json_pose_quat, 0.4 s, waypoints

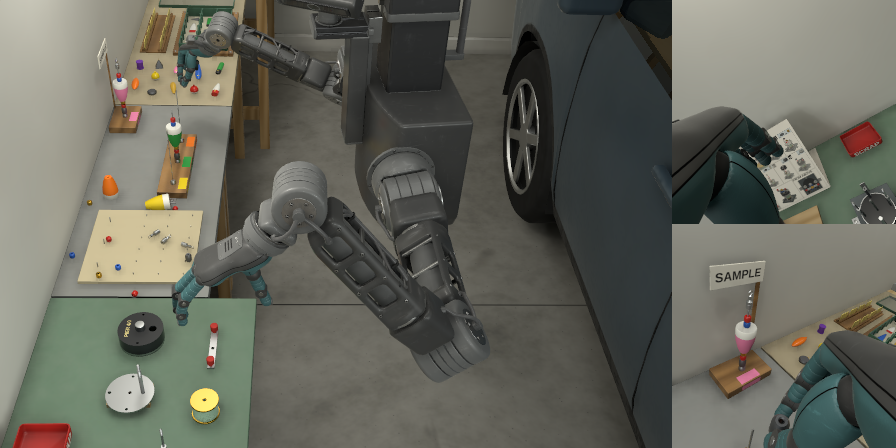R 460 -659 222, 31 14 -94, 39 -92 0, 3, tips 15 33 125, 16 59 126, 7 44 69, -10 41 61. L 382 529 551, 0 0 -100, -100 0 0, 96, tips 15 12 123, 21 -106 124, 4 -106 125, -13 -107 122. Base. Camera 375 1339 1389, -14 -75 -65, -99 15 4
{"right": {"position": [0.460, -0.659, 0.222], "rotation": [0.036, -0.965, -0.197, -0.170], "gripper": 0.003, "thumb": [0.015, 0.033, 0.125], "index": [0.016, 0.059, 0.126], "middle": [0.007, 0.044, 0.069], "ring": [-0.010, 0.041, 0.061]}, "left": {"position": [0.382, 0.529, 0.551], "rotation": [0.000, -0.707, 0.707, 0.000], "gripper": 0.096, "thumb": [0.015, 0.012, 0.123], "index": [0.021, -0.106, 0.124], "middle": [0.004, -0.106, 0.125], "ring": [-0.013, -0.107, 0.122]}, "base": [0.000, 0.000, 0.000]}

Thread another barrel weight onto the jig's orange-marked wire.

{"right": {"position": [0.474, -0.654, 0.218], "rotation": [0.036, -0.965, -0.196, -0.171], "gripper": 0.000, "thumb": [0.017, 0.040, 0.124], "index": [0.017, 0.052, 0.124]}}
